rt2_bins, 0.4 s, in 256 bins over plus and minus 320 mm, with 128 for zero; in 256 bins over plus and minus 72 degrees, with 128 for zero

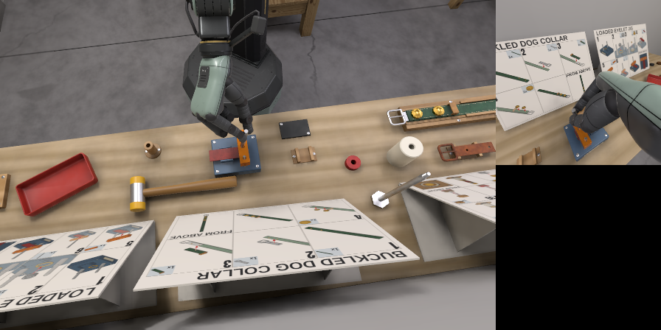R 640 468 153, 6 59 -81, 99 -13 -1, 0, tips 20 39 149, 22 62 150, 8 54 76, -14 51 67. Base. Camera 866 622 708, -29 -18 -94, -50 87 -1

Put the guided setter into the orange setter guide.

0 128 129 127 129 128 128 254 128 128 128 128 128 128 128 128 128 128 128 128 128 128 128
